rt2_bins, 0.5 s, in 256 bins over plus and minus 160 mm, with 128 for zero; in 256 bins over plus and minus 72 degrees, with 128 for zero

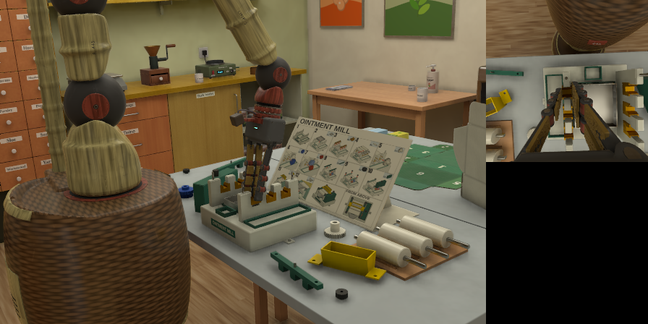R 359 -91 832, -24 -2 -97, -9 100 0, 19. Base. Camera -219 -1152 1254, 44 85 -28, 88 -47 -6

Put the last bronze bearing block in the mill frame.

0 128 128 123 128 128 128 238 128 128 128
